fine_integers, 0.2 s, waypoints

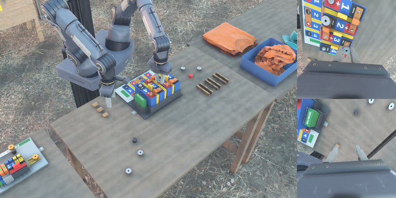R 370 -367 216, 1 0 -100, 34 -94 0, 57. L 493 -104 192, 0 0 -100, 99 -11 0, 24. Base. Camera 992 -1107 1213, -34 60 -72, 87 49 0
37046,-36651,21582,-30936,-5355,-135,5691,49306,-10406,19182,23356,20979,-49,2434,0,0,0

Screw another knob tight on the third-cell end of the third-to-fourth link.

37059,-36621,21587,-30933,-5357,-134,5691,49441,-10737,17794,22904,21494,-51,43,-4,1,5
